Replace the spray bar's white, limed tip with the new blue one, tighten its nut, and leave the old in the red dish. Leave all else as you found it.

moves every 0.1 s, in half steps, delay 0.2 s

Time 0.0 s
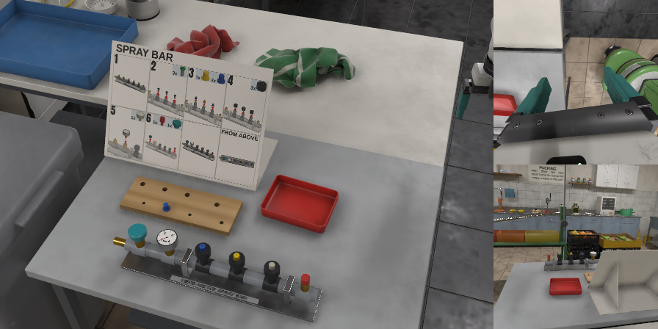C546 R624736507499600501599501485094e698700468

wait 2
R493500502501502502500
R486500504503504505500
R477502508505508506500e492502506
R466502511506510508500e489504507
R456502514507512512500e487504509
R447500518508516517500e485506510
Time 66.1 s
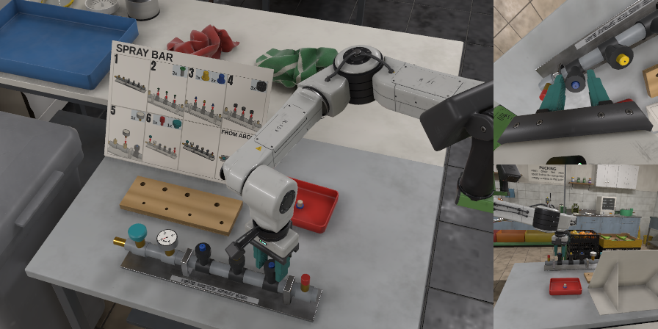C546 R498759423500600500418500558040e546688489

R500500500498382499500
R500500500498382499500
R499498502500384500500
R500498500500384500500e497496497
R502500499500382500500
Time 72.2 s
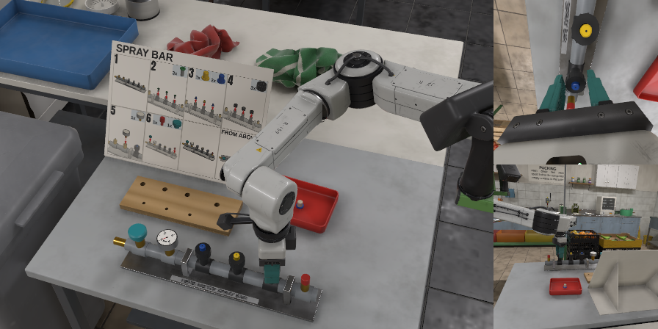C546 R498759423500600500491500600040e546691489

R500500500500382500500
R500500500500382500500
R500498500499382502500
R501498498500382500500e499490502
R502500501500384500500
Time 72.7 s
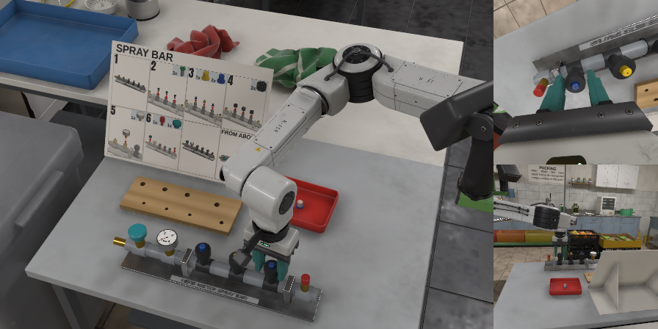C546 R498759423500600500408500538040e545687489

R500500500500384500500
R500498500500382500500
R500498500500382500500
R502500501500382500500
R500500500500382500500e500498500
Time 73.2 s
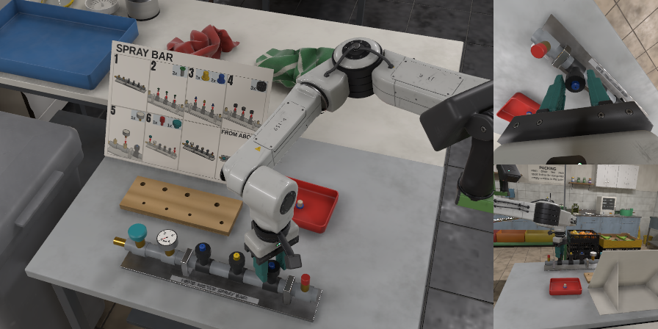C546 R498759423500600500423500436040e545684489

R500500500500382500500
R500500500500392500480
R500498500500432500500
R500498500500474500500
hold
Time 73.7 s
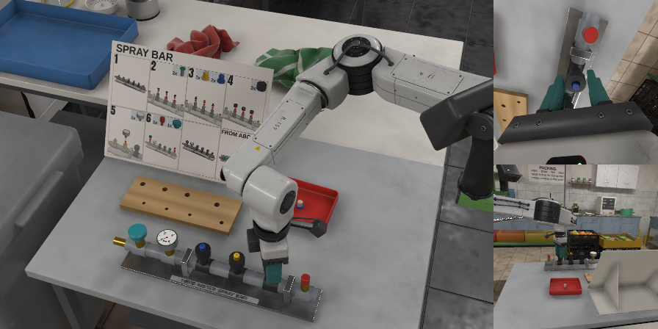C546 R498759423500600500510500401040e544682489

hold
hold
hold
hold
R500500500500508500500
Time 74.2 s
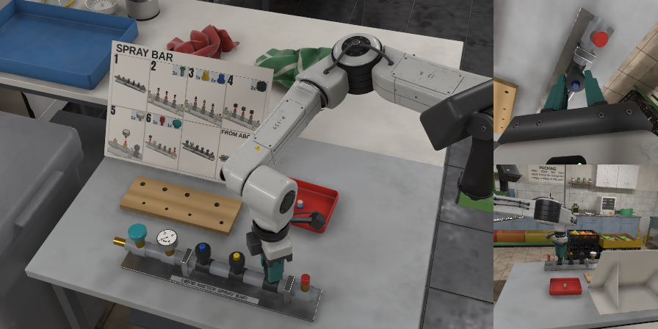C546 R498759423500600500530500405031e544682489

R500500500500548500500
R500500500500592500500
R500500500500614500500
R500500500500618500500e502514501
R500500500500618500500
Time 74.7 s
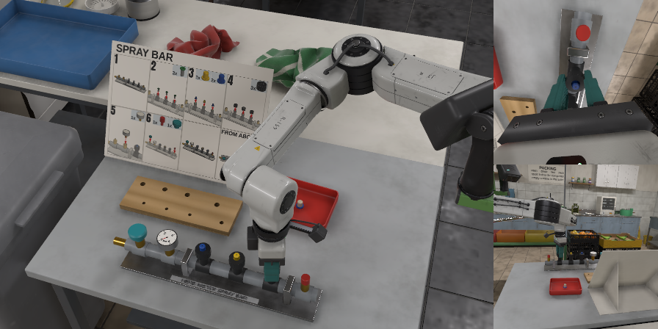C546 R498759423500600500496500400031e544682489

R500500500500618500500
R500500500500618500500
R500500500500618500500
R501500498500618500500
R501500498498618499500e504518501
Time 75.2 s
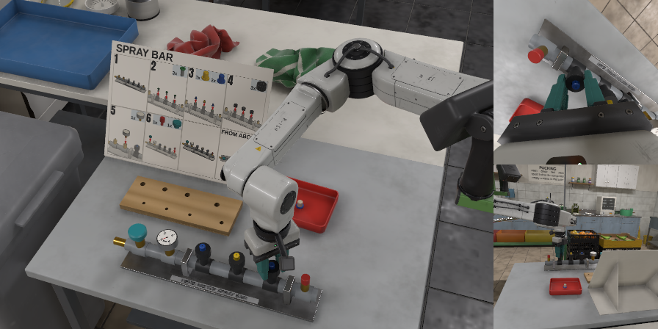C546 R498759423500600500405500468031e545685489

R499500498498616499500
R498500499500616500500
R498500499500618500500
R498500499500618500500e502518499
R498500499500618500500
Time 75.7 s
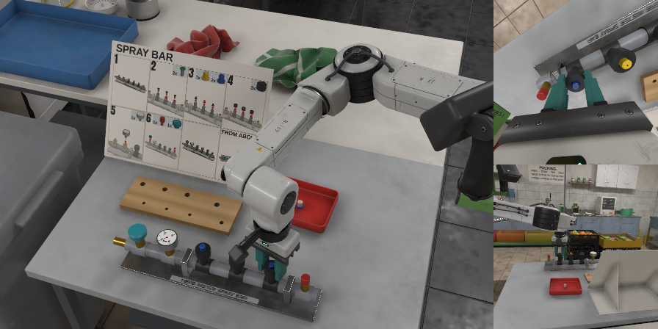C546 R498759423500600500427500569031e546688489

R498500499500618500500
R498500499500618500500
R498500499500618500500e506526500
R498500499500618500500
R498500501499618502500
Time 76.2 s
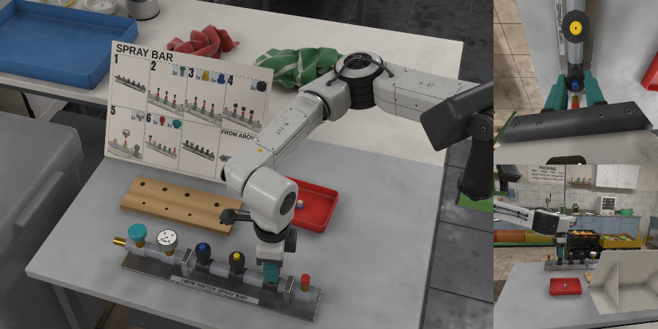C546 R498760423500600500527500596031e546692489

R498500501499618502500
R498500501500618500500
R498500501500618500500
R498500501500610500515
R499500502500570500509
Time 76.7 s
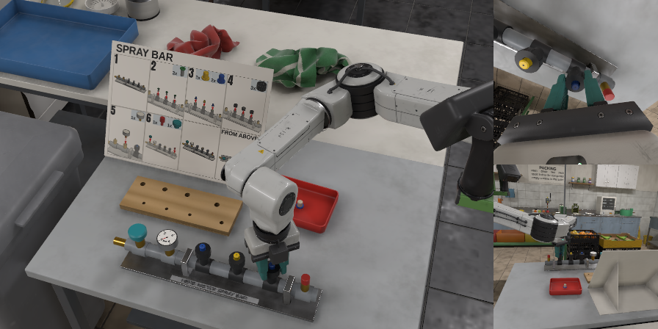C546 R498760423500600500598500520031e548698489

R499500502499526502500
hold
hold
hold
R500500500500492500500
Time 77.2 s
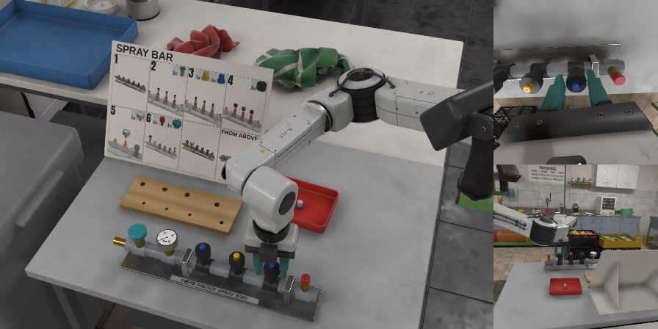C546 R498760423500600500598500478040e549701489

R500500500500452500500
R500498500500408500500
R500498500500386500500
R501500498500382500500e494480500
R500500500500382500500
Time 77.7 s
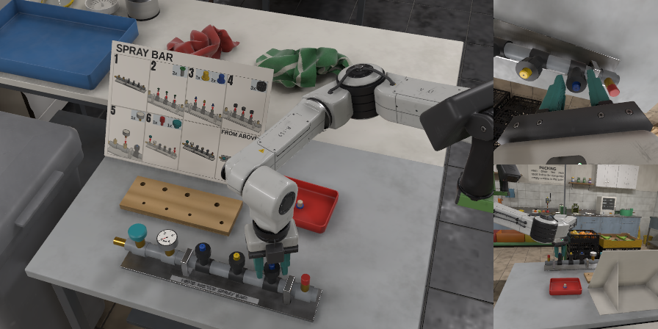C546 R498760423500600500599500513040e548699489

R502498501500382500500
R500498500500382500500
R501498498499384502500
R500500500500384500500e498488501
R500500500500382500500
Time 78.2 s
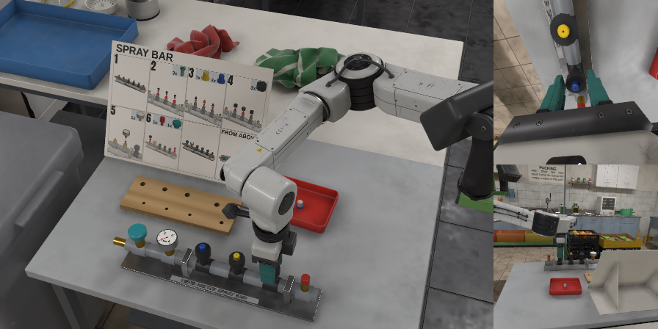C546 R498760423500600500534500594040e547693489

R500500500500382500500
R502498501500382500500
R500498500500382500500
R500500500500382500500
R500500500500384500500
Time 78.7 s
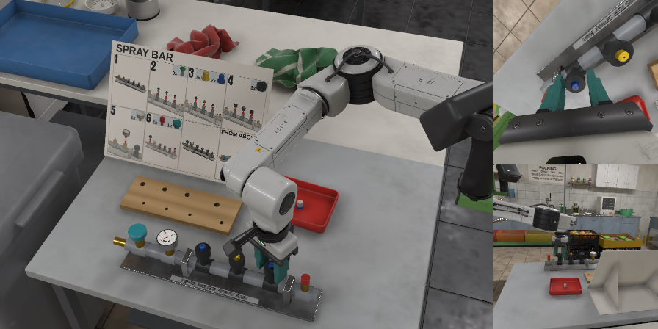C546 R498760423500600500433500574040e546689489

R500498500498384499500e500496500
R500498500498382499500
R500500500500390500480
R501500498500430500500
R502498501500474500500
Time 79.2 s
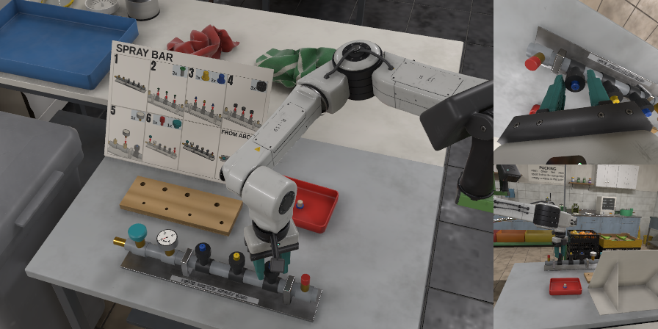C546 R498760423500600500406500465040e545686489

hold
R500500500
hold
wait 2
R500500500500542500500
R500500500500584500500
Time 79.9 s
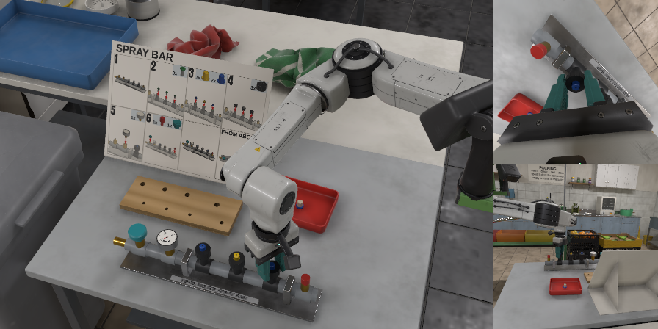C546 R498760423500600500416500446031e545685489

R500500500500600500500
R500500500500600500500
R498500499500600500500e504518501
R498500499500600500500
R498500499500602500500
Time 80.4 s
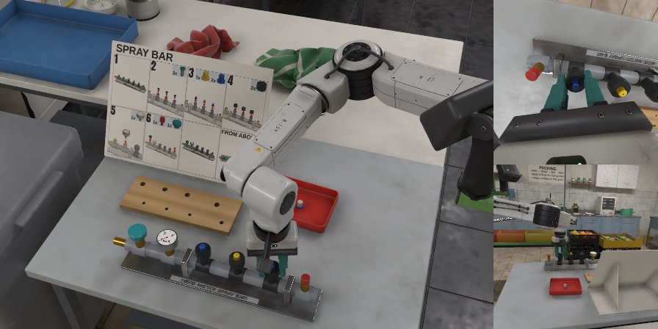C546 R498760423500600500401500510031e545686489

R498500499500602500500
R498500499500600500500
R498500499500600500500
R498500499500600500500
R498500499500602500500e504522499
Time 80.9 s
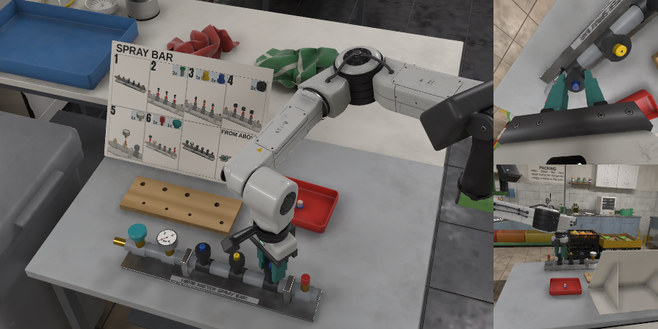C546 R498760423500600500441500581031e546689489

R498500499500602500500
R498500499500598500500
R498500499500586500500
R498500499500574500500
R498500499500568500500
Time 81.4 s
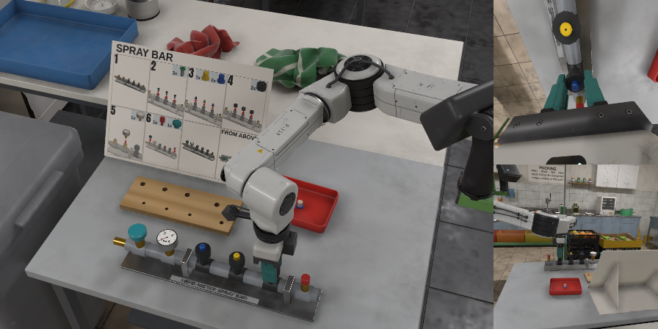C546 R498760423500600500538500592031e547694489

R498500501500562500500
R498500501500548500500
R498500501500532500500
R498500499500526500500
R498500499500524500500
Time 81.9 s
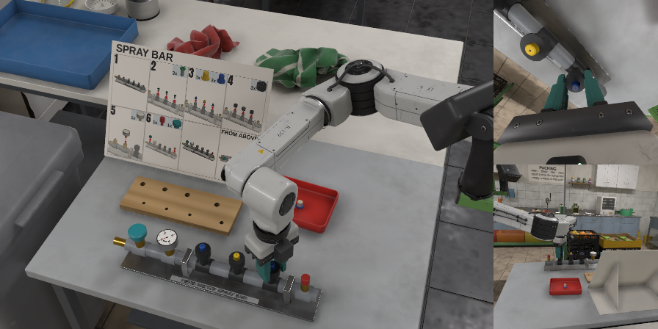C546 R498760423500600500583500556031e548697489

R500500500500518500500
R500500500500512500500
R500500500500510500500
R500500500500510500500
R500500500500510500500
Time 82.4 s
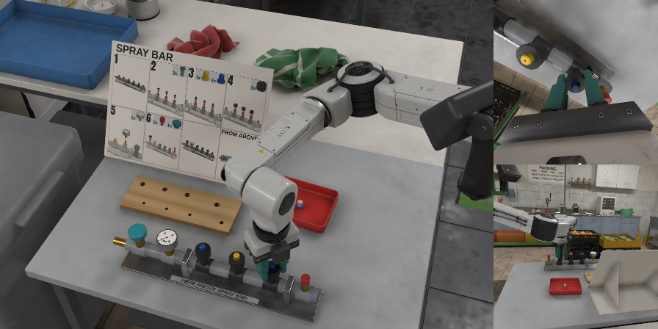C546 R498760423500600500591500541031e548697489

R500500500500508500500
R500500500500508500500
R500500500500510500500
R500500500500510500500
R500500500500510500500
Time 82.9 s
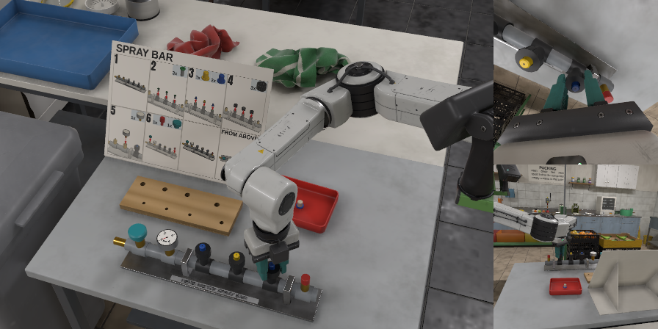C546 R498760423500600500594500535031e548698489

R500500500500510500500
R500500500500510500500
R500500500500514500500
R501500498500520500500
R501500498500524500500
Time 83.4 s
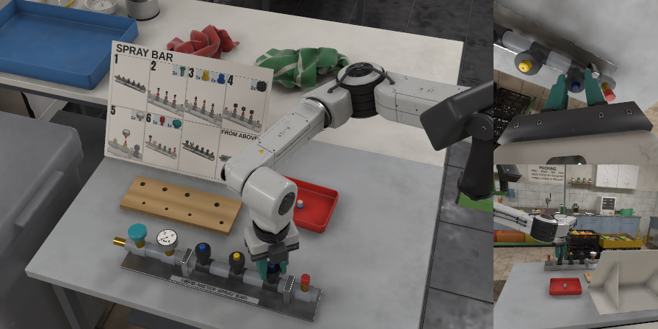C546 R498760423500600500596500528031e548698489

R498500499500524500500
R498500499500524500500
R500500500500500500500
hold
hold
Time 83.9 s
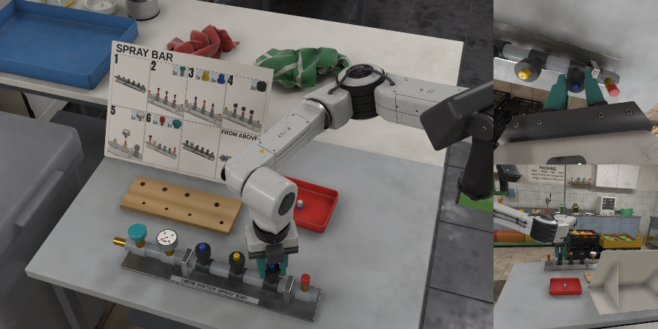C546 R498760423500600500599500512031e548699489

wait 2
R500500500500504500500
R500500500500510500515
R500500500499512502500
hold
R500500500500504500500
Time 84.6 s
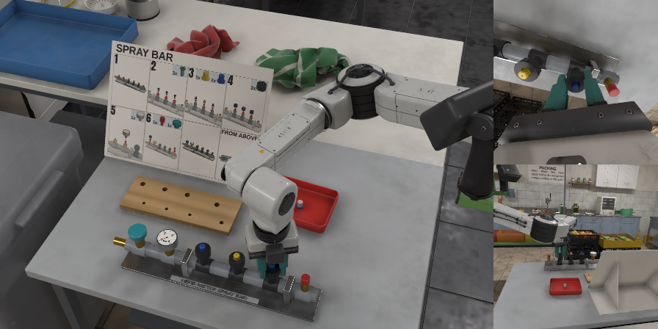C546 R498760423500600500599500511031e548699489

hold
hold
R500494500500502500514
R500476500
R500456500500498500500
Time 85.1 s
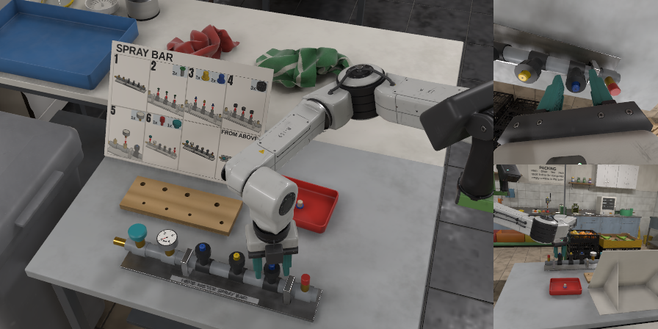C546 R498760423500600500600500508045e548699489

R502442499501494502500
R504438499501488504500
R504450499501476511500
R504466501502464515500
R504476501503458518500
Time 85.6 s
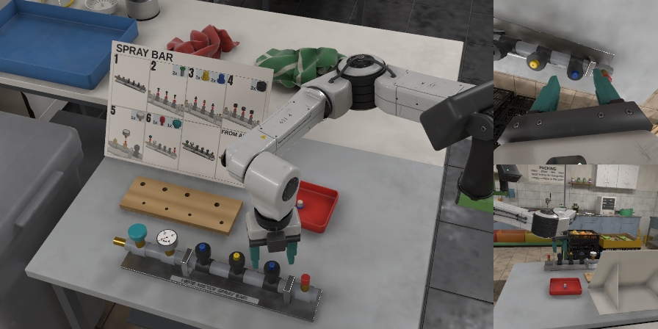C546 R499750423499600500599501511059e547693490

R502478501503456518500
R502476499505456518500
R504476499508456517500
R506476500509456517500
R506476502509456517500
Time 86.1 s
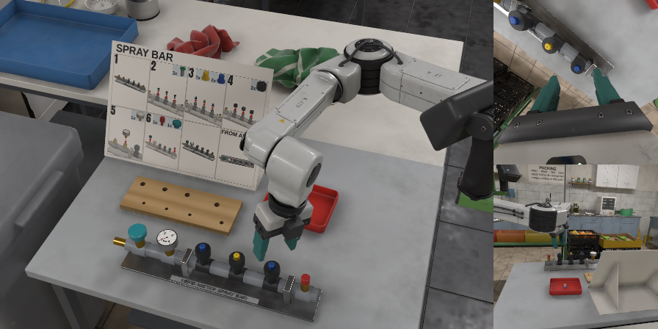C546 R499742423484599499589514544059e551687495

R504476499511458518500
R504476499513460519500
R504476499513458519500
R506476502516458517500
R504476501518460518500
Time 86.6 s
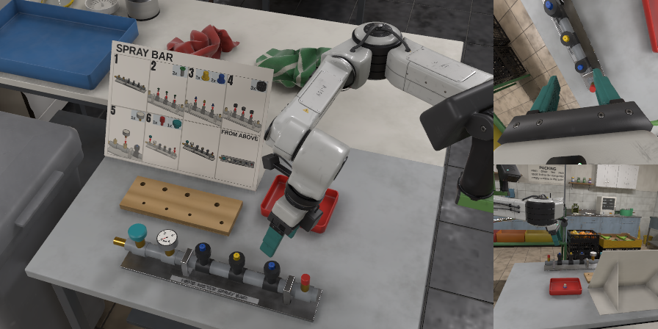C546 R501735423467594499557521579059e555680498

R504476499518460518500
R506476500518462518500
R506476500520464518500
R504478499520466516500
R504480499517472513500
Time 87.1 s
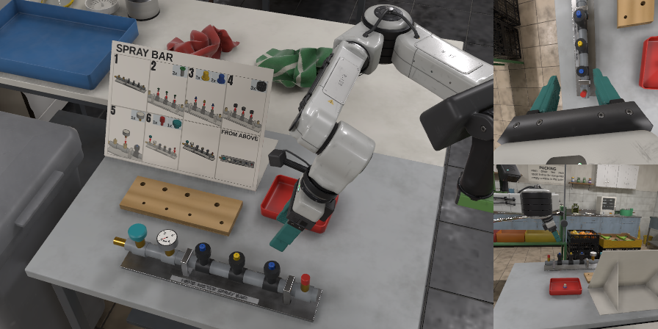C546 R502729423453588499524514596059e559672501

R504486499512480510500
R502492501507490506500
R500496500503496503500
R500498500
hold
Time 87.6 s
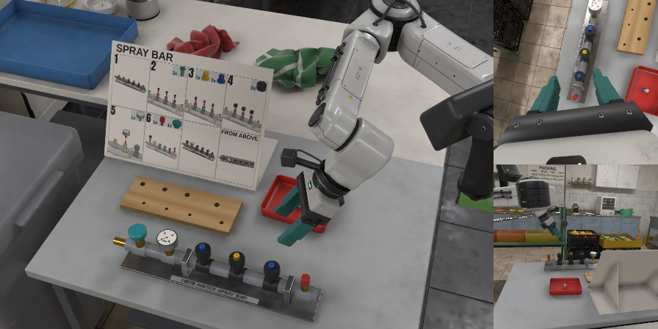C546 R503724423443582498498500600059e561667503

hold
hold
hold
hold
hold
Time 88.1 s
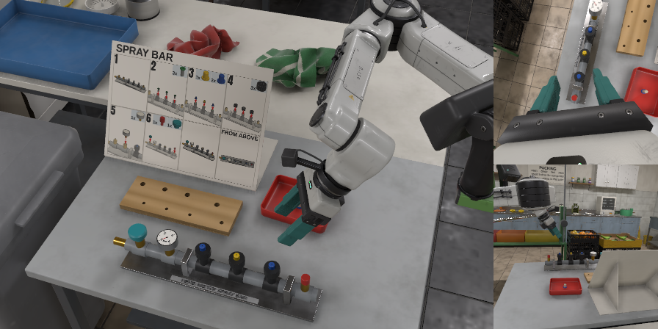C546 R503724423442582498497500600059e561666502

hold
hold
hold
hold
hold
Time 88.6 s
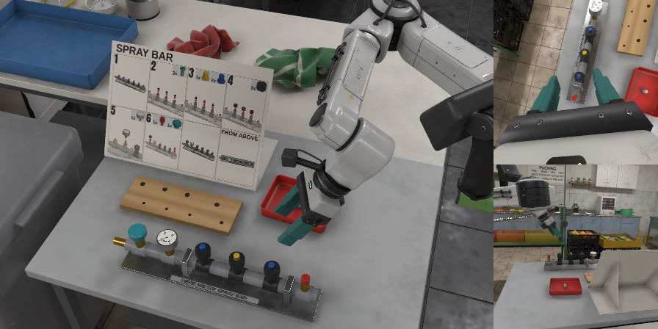C546 R503724423442582498497500600059e561666502

done
